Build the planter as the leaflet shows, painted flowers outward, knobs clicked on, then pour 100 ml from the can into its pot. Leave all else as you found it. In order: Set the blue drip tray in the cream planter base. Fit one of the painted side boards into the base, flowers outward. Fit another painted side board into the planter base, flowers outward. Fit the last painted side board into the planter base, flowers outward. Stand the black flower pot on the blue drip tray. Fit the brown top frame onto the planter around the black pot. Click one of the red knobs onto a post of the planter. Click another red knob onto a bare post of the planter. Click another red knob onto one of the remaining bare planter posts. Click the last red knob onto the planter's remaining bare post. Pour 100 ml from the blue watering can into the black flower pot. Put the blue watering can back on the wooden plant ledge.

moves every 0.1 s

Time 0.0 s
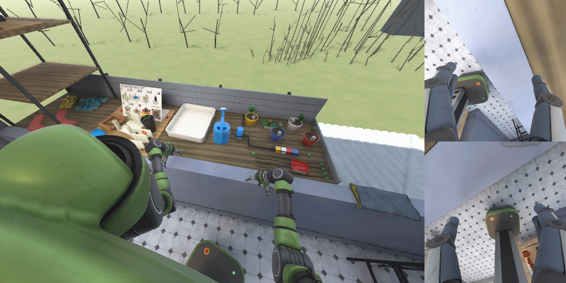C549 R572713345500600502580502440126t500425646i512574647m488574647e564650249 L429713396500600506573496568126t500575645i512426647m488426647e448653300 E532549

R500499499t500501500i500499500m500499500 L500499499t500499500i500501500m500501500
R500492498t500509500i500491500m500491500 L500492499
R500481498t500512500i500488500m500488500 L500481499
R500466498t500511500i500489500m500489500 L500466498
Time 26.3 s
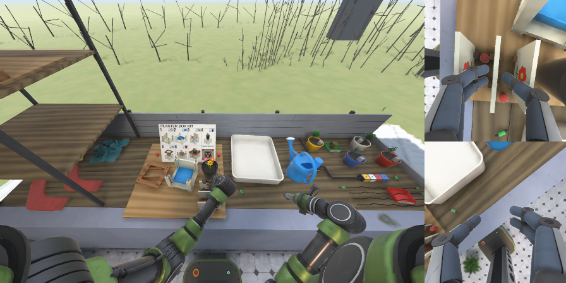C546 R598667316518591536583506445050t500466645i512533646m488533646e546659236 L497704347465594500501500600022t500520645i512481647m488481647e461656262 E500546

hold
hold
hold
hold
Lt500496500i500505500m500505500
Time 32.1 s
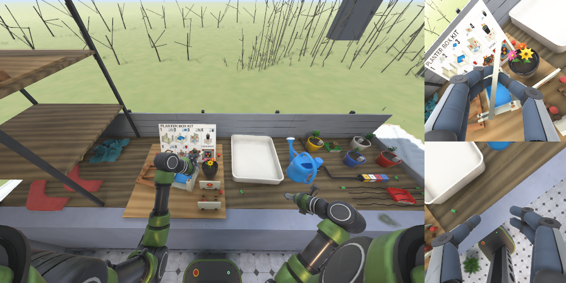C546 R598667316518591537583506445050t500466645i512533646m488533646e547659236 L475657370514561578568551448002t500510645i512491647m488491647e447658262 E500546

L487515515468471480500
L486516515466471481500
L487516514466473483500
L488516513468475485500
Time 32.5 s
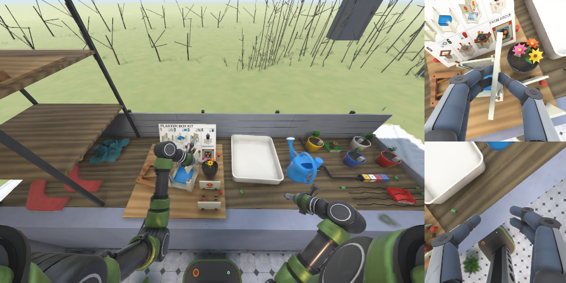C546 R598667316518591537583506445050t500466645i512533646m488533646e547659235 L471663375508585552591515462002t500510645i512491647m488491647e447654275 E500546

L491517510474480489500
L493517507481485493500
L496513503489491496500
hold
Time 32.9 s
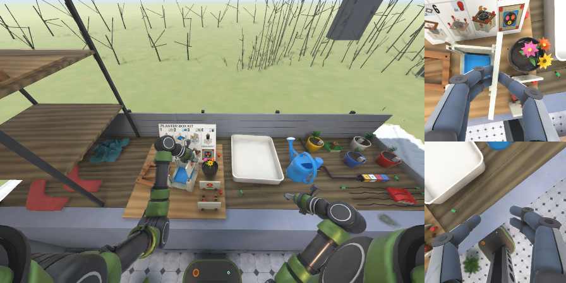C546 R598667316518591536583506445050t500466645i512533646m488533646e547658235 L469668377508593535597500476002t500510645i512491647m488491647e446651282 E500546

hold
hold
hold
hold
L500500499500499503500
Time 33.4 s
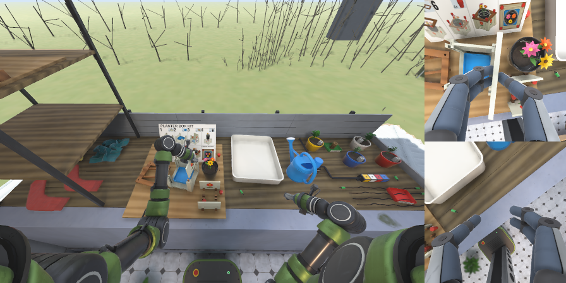C546 R598667316518591536583506445050t500466645i512533646m488533646e547659235 L469669377508594534597500477002t500510645i512491647m488491647e446651283 E500546

L500502499501499505500
L500505499502498505500
L500508498503498504500
L500512496504499502500
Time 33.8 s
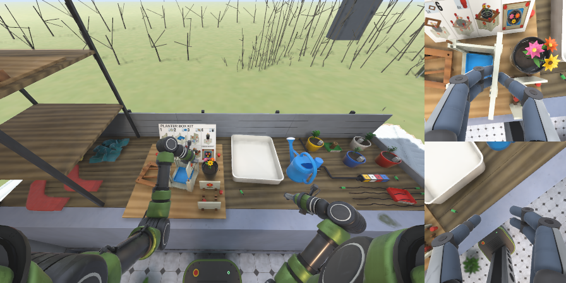C546 R598667316518591536583506445050t500466645i512533646m488533646e547659235 L468671377503593536598505479002t500510645i512491647m488491647e447651282 E500546

L499514495504499501500
L499512496504500500500
hold
hold
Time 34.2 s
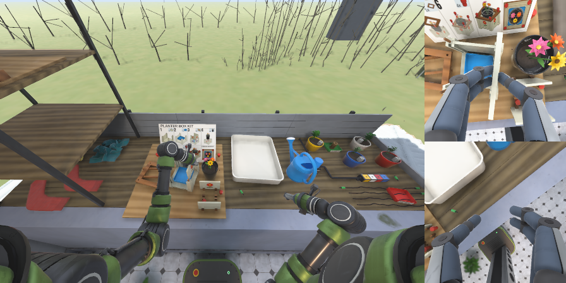C546 R598667316518591537583506445050t500466645i512533646m488533646e547659235 L468674376503592539598506479002t500510645i512491647m488491647e447653278 E500546

hold
hold
L500501499
L500502499
L500503499
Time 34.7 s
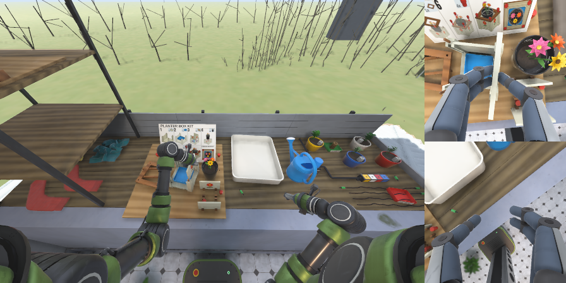C546 R598667316518591536583506445050t500466645i512533646m488533646e547659235 L468675376503592539598506479002t500510645i512491647m488491647e447653277 E500546

L500503499
L499503499
L499503498
L499502498
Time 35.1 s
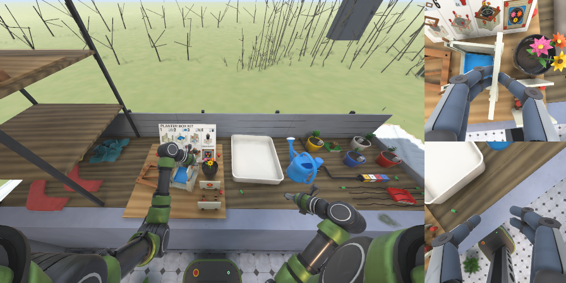C546 R598667316518591537583506445050t500466645i512533646m488533646e547659235 L468676376503592539598506479002t500510645i512491647m488491647e447653277 E500546

L499502497499500500500
L500502498498500501500
L500503499497500501500
L501503501497500501500
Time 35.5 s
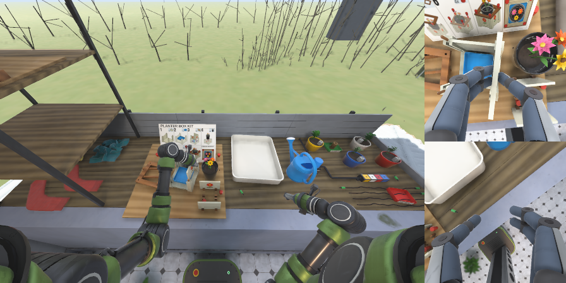C546 R598667316518591537583506445050t500466645i512533646m488533646e547659235 L468677376502593538598506479002t500510645i512491647m488491647e447653277 E500546

L501504502497500501500
hold
hold
hold
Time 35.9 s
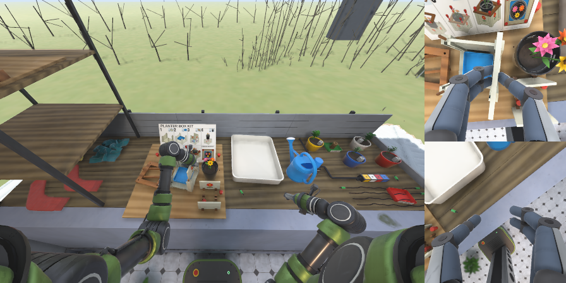C546 R598667316518591536583506445050t500466645i512533646m488533646e547659235 L469678377501594535598507479002t500510645i512491647m488491647e447652279 E500546

hold
L499509499
L499519499
L499530499
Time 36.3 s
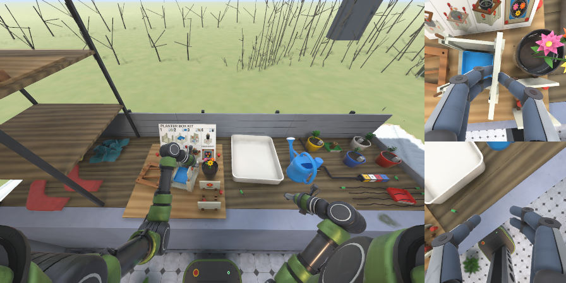C546 R598667316518591537583506445050t500466645i512533646m488533646e547659235 L468681377501594535597507479002t500510645i512491647m488491647e447653279 E500546

L500535499
L500537499
L500537499
L500533499
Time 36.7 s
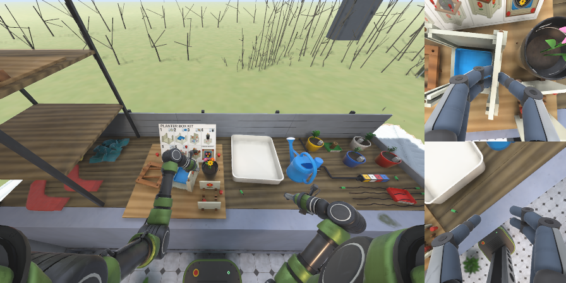C546 R598667316518591536583506445050t500466645i512533646m488533646e547659235 L469693377501594535598507479002t500510645i512491647m488491647e447653276 E500546

L499528499
L499521499
L499515499
L500509499
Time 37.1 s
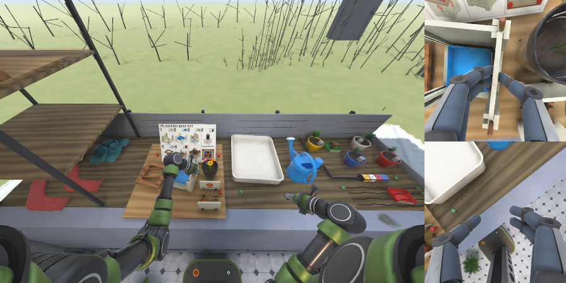C546 R598667316518591537583506445050t500466645i512533646m488533646e547659235 L468700377501594535598507479002t500510645i512491647m488491647e447654275 E500546

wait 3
Lt500488495i500512495m500512495
L499501499t500496498i500504498m500504498
Lt500501500i500499500m500499500
Lt500502500i500498500m500498500
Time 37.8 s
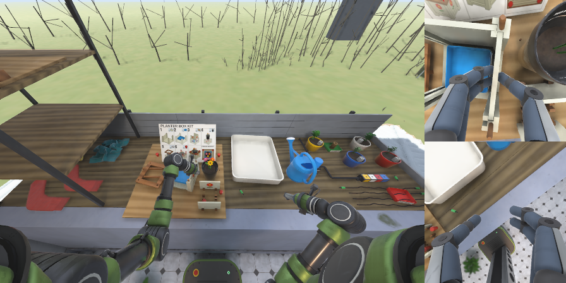C546 R598667316518591537583506445050t500466645i512533646m488533646e547659236 L468700377501593535598507479004t500511645i512490647m488490647e447654275 E500546

Lt500503500i500497500m500497500
Lt500504500i500496500m500496500
Lt500508500i500492500m500492500
Lt500506500
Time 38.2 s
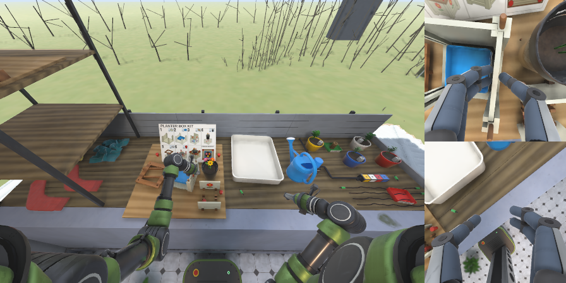C546 R598667316518591536583506445050t500466645i512533646m488533646e547659235 L468701377501594535598507479011t500515645i512487647m488487647e447654275 E500546

hold
hold
L500497499
L500487498501501500500
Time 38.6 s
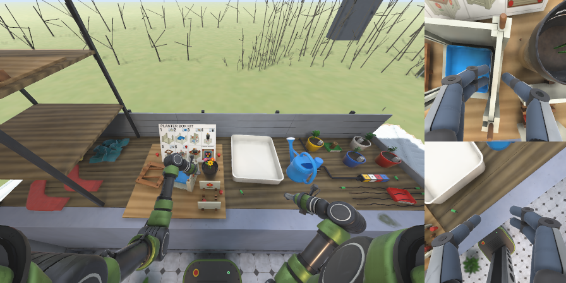C546 R598667316518591537583506445050t500466645i512533646m488533646e547659235 L468701377501594535598507479022t500520645i512481647m488481647e447654275 E500546

L501476497503503501500
L504468491512511504500
L507467485522521507500
L509474478531530512500
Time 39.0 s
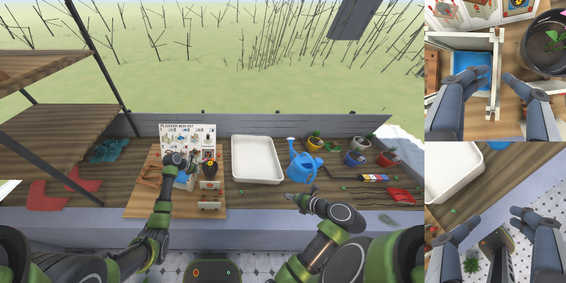C546 R598667316518591536583506445050t500466645i512533646m488533646e547658235 L469693375502590544595512471022t500520645i512481647m488481647e447655271 E500546

L511481475535536515500
L511487474536538517500
L511489475536539519500
L511491475534539520500
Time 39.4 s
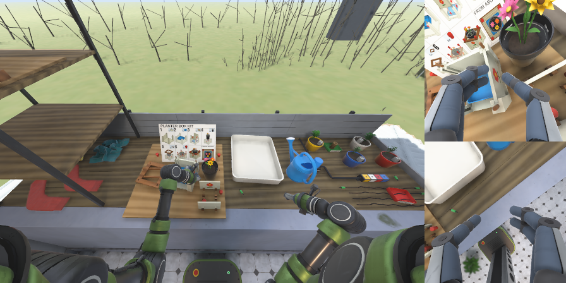C546 R598667316518591537583506445050t500466645i512533646m488533646e547659236 L473687369511569572574542448022t500520645i512481647m488481647e446659254 E500546

L512492476532539521500
L512495476529538521500
L511497476527537521500
L511499477525536522500
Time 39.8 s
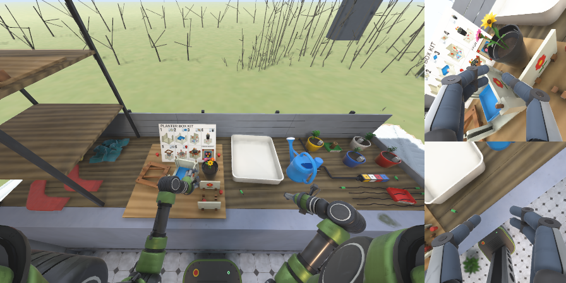C546 R598667316518591536583506445050t500466645i512533646m488533646e547659236 L477685363531548582538573444022t500520645i512481647m488481647e445659242 E500546

L510500477524536522500
L510500479523535522500
L510500479522535522500
L510500480521534522500
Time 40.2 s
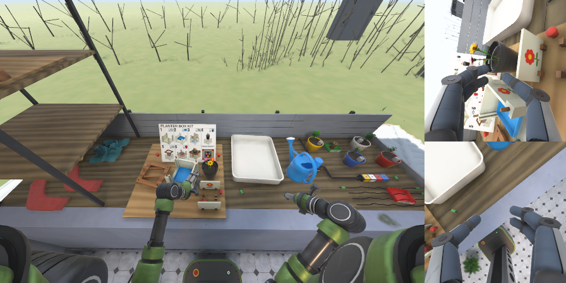C546 R598667317518591536583506445050t500466645i512533646m488533646e547659236 L480685356551537577499590457022t500520645i512481647m488481647e445659235 E500546

L510500480521534523500
L509500481521533523500
L509499481521534523500
L509499482520534524500
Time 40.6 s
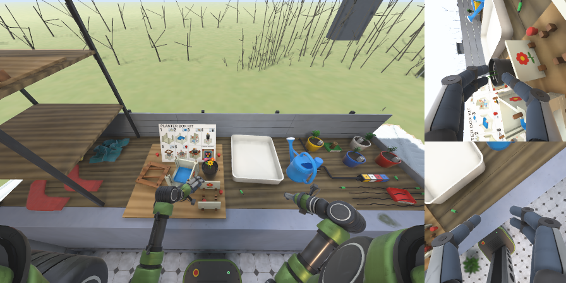C546 R598667317518591536583506445050t500466645i512533646m488533646e547659236 L484685351566535566470593481022t500520645i512481647m488481647e444659232 E500546

L510499482520534524500
L510500483520535525500
L509502483520535525500
L509503484519536526500
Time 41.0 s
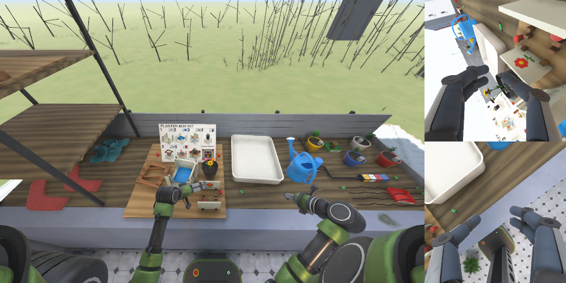C546 R598667317518591536583506445050t500466645i512533646m488533646e547659236 L487685345578544544444580521022t500520645i512481647m488481647e444658231 E500546

L509506484519537527500
L509508485519538528500
L509509485519539529500
L510510485519541530500
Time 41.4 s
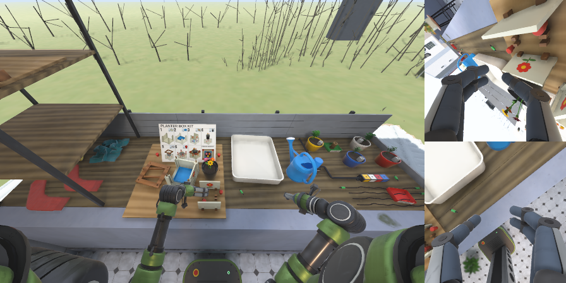C546 R598667317518591536583506445050t500466645i512533646m488533646e547659236 L490687340577560523440554559022t500520645i512481647m488481647e443659232 E500546

L510510485519542530500
L511511484519543531500
L511511484519543531500
L511511484518543530500
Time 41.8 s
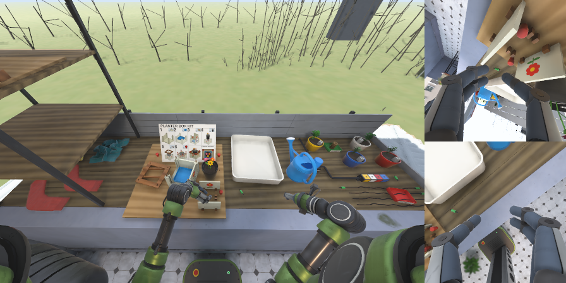C546 R598667317518591536583506445050t500466645i512533646m488533646e547659236 L493692335560580506462522590022t500520645i512481647m488481647e443659234 E500546

L510512486516540528500
L507515489513533522500
L505517492509524516500
L502514495
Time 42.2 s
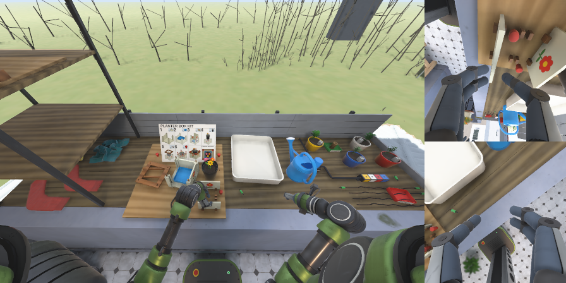C546 R598667317518591536583506445050t500466645i512533646m488533646e547659236 L495696331538593500495502600022t500520645i512481647m488481647e442659235 E500546

hold
L500503498
hold
hold
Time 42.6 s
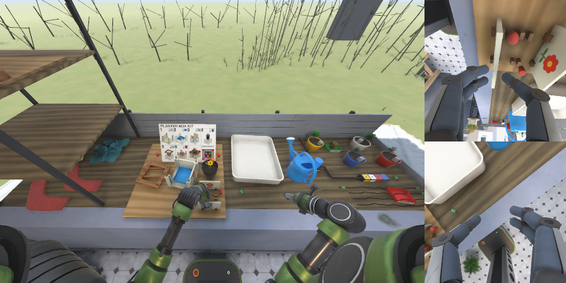C546 R598667317518591536583506445050t500466645i512533646m488533646e547659236 L496698331534594500501500600022t500520645i512481647m488481647e441659235 E500546

L500500498500500500500
L500501499
L499508499
L499516499
L499522499
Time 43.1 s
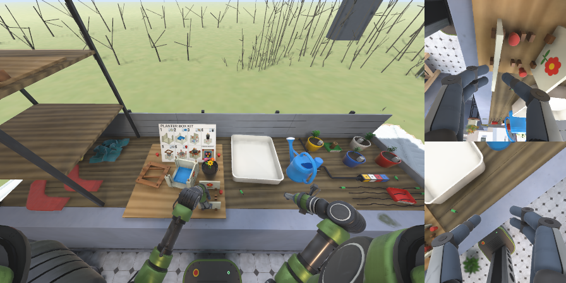C546 R598667317518591536583506445050t500466645i512533646m488533646e547659236 L496700331534594500501500600022t500520645i512481647m488481647e441659235 E500546

L500522499
L500516499
L500509499
hold
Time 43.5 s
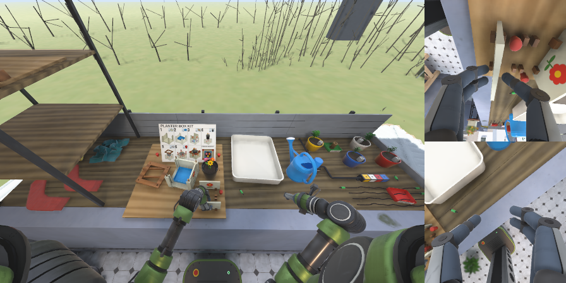C546 R598667317518591536583506445050t500466645i512533646m488533646e547659236 L496706331534594500501500600022t500520645i512481647m488481647e441659235 E500546

hold
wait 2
Lt500496501i500506500m500505500
hold
Lt500496500m500506500
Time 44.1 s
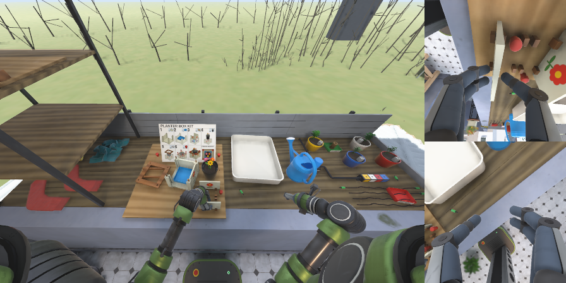C546 R598667317518591536583506445050t500466645i512533646m488533646e547659236 L496707331534594500501500600016t500518646i512484647m488484647e441659234 E500546

Lt500494500i500506500m500506500
Lt500494500i500506500m500506500
Li500506500m500506500
Lt500494500i500506500m500506500
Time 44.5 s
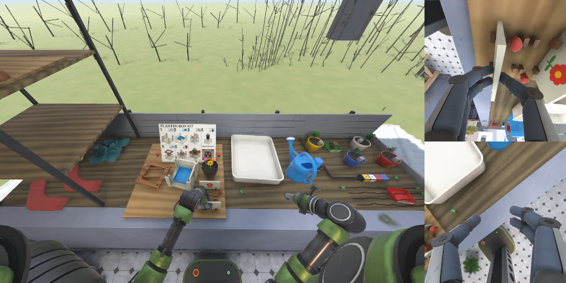C546 R598667317518591536583506445050t500466645i512533646m488533646e547659236 L496707331534594500501500600006t500512646i512490647m488490647e441659234 E500546

Lt500495498i500504498m500503498
Lt500488494i500508496m500508496
Lt500482490i500514493m500513493
Lt500481490i500515493m500515493
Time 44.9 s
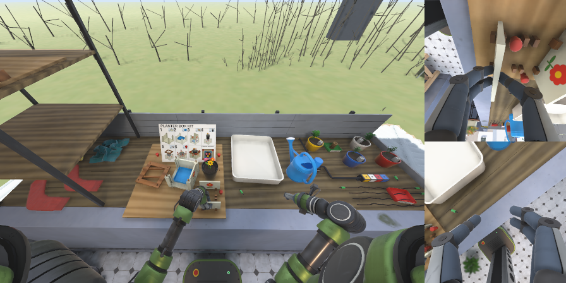C546 R598667317518591536583506445050t500466645i512533646m488533646e547659236 L496707331534594500501500600003t500510645i512491647m488490647e441659234 E500546

Li500516493m500516493
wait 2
L499487499
L499473499
L496455502500497501500
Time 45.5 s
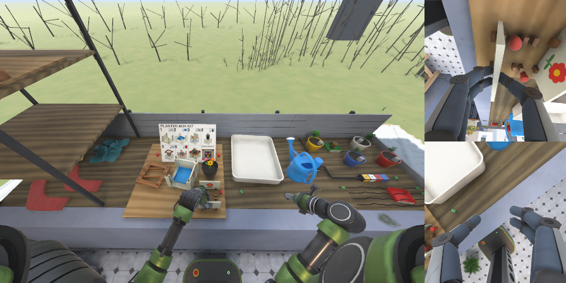C546 R598667317518591536583506445050t500466645i512533646m488533646e547659236 L496704331534594500501500600002t500510645i512491647m488491647e441659235 E500546

L492443505499493502500
L485434512499485503500
L477429519498477504500
L470430529498470504500
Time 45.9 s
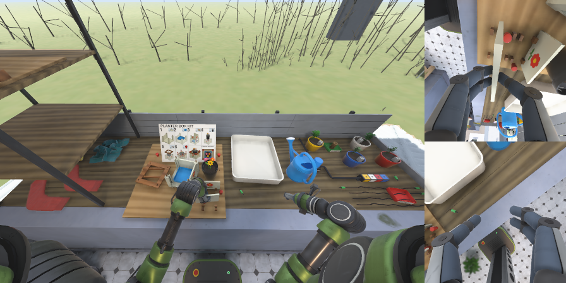C546 R598667317518591537583506445050t500466645i512533646m488533646e547659236 L492686334532595503489501599002t500510645i512491647m488491647e443659240 E500546

L465435538498466505500
L461449550499464504500
L459464559500464504500
L456479566500464503500
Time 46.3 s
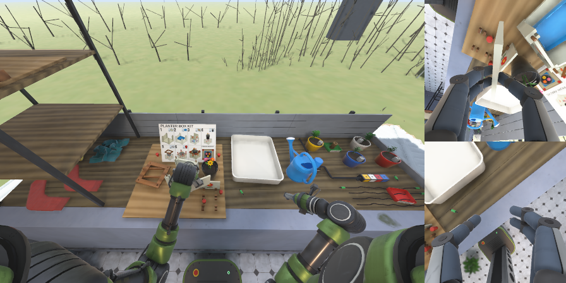C546 R598667317518591537583506445050t500466645i512533646m488533646e547659236 L483670345526596511458501591002t500510645i512491647m488491647e450659256 E500546

L454490569501465502500
L449496567502466501500
L443498563503466500500
L435499554503466499500
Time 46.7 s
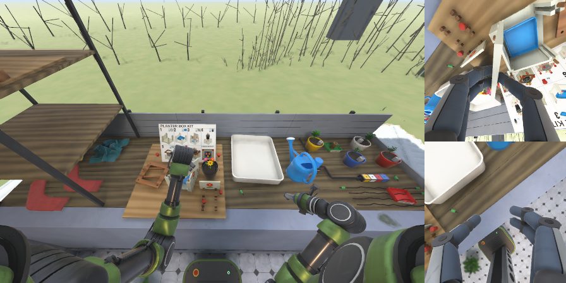C546 R598667316518591536583506445050t500466645i512533646m488533646e546659235 L466666369518596521425500566002t500510645i512491647m488491647e452655272 E500546

L429499544504467499500
L426500534504468498500
L428502527505471498500
L441506519504477498500
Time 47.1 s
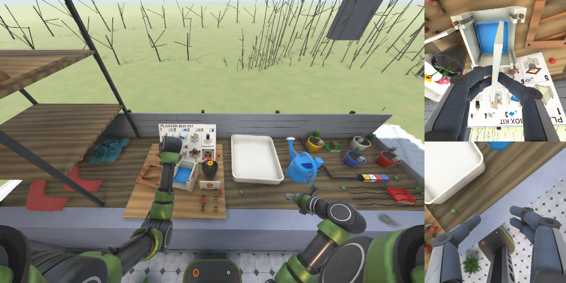C546 R598667316518591537583506445050t500466645i512533646m488533646e547659235 L447666381512595528409500540002t500510645i512491647m488491647e448651281 E500546

L458510512503484499500
L476509506502491500500
L489505502
Lt500483492i500517492
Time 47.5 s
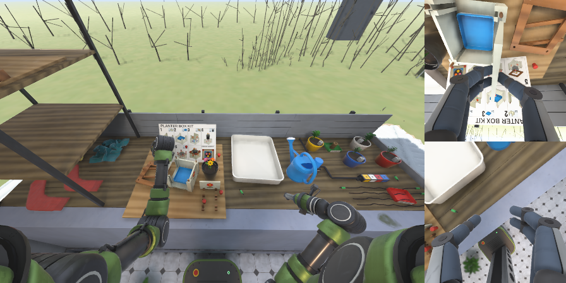C546 R598667316518591536583506445050t500466645i512533646m488533646e547659235 L434669385508594533403500524002t500510645i512491647m488491647e446651283 E500546

hold
hold
hold
L500500499499500498500
L500501500499501496500
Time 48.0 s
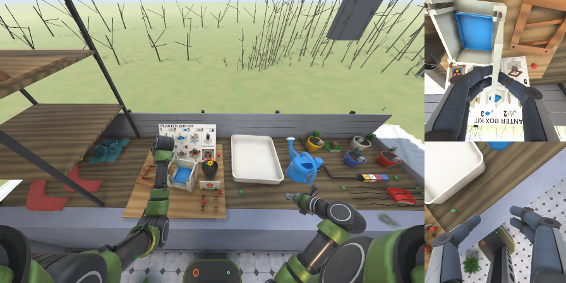C546 R598667316518591537583506445050t500466645i512533646m488533646e547659235 L433669385508594533403500523002t500510645i512491647m488491647e446651283 E500546

L499504499499501495500
L499508499500502495500
L499512497502501496500
L500514496503501497500
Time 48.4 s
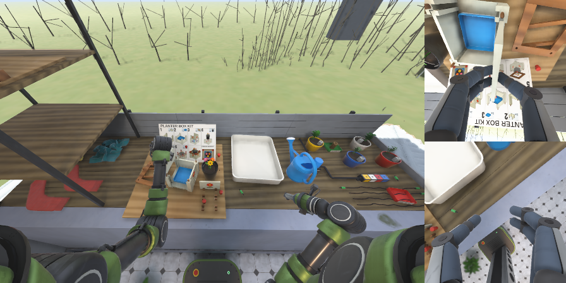C546 R598667316518591536583506445050t500466645i512533646m488533646e547659235 L433671385513594533403505524002t500510645i512491647m488491647e445651283 E500546

L500511496
L500506497502500499500
hold
L500500499501500500500
